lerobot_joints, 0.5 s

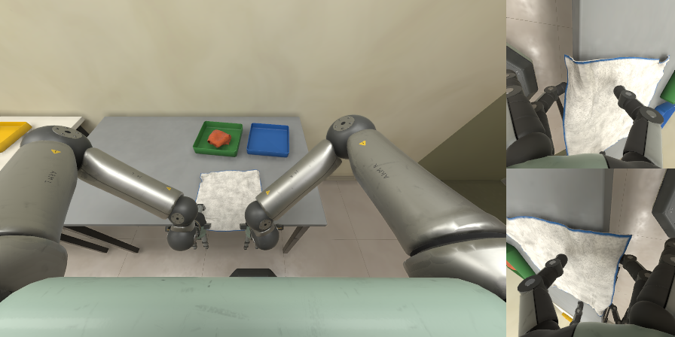R joints 83 2 -129 120 -62 -56 23, 373 10 12, 48 18 -86, -87 0 -49, 69, tips 0 -46 145, 23 102 129, 0 41 147, -23 102 129. L joints 83 33 -136 132 -61 -65 7, 373 209 12, 50 7 -87, 87 0 50, 70, tips 0 46 145, 23 -103 129, 0 -42 147, -23 -102 129. Torso joints 777. Base. Head 0 53. Camera 129 1 695, 60 0 -80, 0 -100 0
{"right_j1.pos": 82.8, "right_j2.pos": 1.6, "right_j3.pos": -128.5, "right_j4.pos": 120.1, "right_j5.pos": -61.7, "right_j6.pos": -55.9, "right_j7.pos": 23.4, "right_grip.pos": 55, "right_thumb_x.pos": 0.0, "right_thumb_y.pos": -46.1, "right_thumb_z.pos": 145.2, "right_index_x.pos": 23.0, "right_index_y.pos": 102.5, "right_index_z.pos": 129.1, "right_middle_x.pos": 0.0, "right_middle_y.pos": 41.1, "right_middle_z.pos": 146.6, "right_ring_x.pos": -23.0, "right_ring_y.pos": 102.5, "right_ring_z.pos": 129.1, "left_j1.pos": 83.3, "left_j2.pos": 33.0, "left_j3.pos": -135.7, "left_j4.pos": 132.0, "left_j5.pos": -60.7, "left_j6.pos": -65.2, "left_j7.pos": 6.6, "left_grip.pos": 56, "left_thumb_x.pos": 0.0, "left_thumb_y.pos": 46.0, "left_thumb_z.pos": 145.2, "left_index_x.pos": 23.0, "left_index_y.pos": -102.5, "left_index_z.pos": 129.2, "left_middle_x.pos": 0.0, "left_middle_y.pos": -41.8, "left_middle_z.pos": 146.9, "left_ring_x.pos": -23.0, "left_ring_y.pos": -102.4, "left_ring_z.pos": 128.9, "t1.pos": 776.9, "forward.pos": 0.0, "left.pos": 0.0, "turn_left.pos": 0.0, "pan.pos": 0.1, "tilt.pos": 53.1}

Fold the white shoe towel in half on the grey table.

{"right_j1.pos": 83.2, "right_j2.pos": 1.0, "right_j3.pos": -127.2, "right_j4.pos": 121.8, "right_j5.pos": -65.9, "right_j6.pos": -55.7, "right_j7.pos": 27.5, "right_grip.pos": 43, "right_thumb_x.pos": 0.0, "right_thumb_y.pos": -39.0, "right_thumb_z.pos": 145.2, "right_index_x.pos": 23.0, "right_index_y.pos": 102.7, "right_index_z.pos": 128.9, "right_middle_x.pos": 0.0, "right_middle_y.pos": 31.9, "right_middle_z.pos": 146.6, "right_ring_x.pos": -23.0, "right_ring_y.pos": 102.7, "right_ring_z.pos": 128.9, "left_j1.pos": 82.8, "left_j2.pos": 32.3, "left_j3.pos": -134.0, "left_j4.pos": 133.9, "left_j5.pos": -67.9, "left_j6.pos": -65.3, "left_j7.pos": 13.5, "left_grip.pos": 44, "left_thumb_x.pos": 0.0, "left_thumb_y.pos": 38.9, "left_thumb_z.pos": 145.2, "left_index_x.pos": 23.0, "left_index_y.pos": -102.2, "left_index_z.pos": 129.5, "left_middle_x.pos": 0.0, "left_middle_y.pos": -32.7, "left_middle_z.pos": 146.9, "left_ring_x.pos": -23.0, "left_ring_y.pos": -102.4, "left_ring_z.pos": 128.8, "t1.pos": 776.9, "forward.pos": 0.0, "left.pos": 0.0, "turn_left.pos": 0.0, "pan.pos": 0.1, "tilt.pos": 53.1}
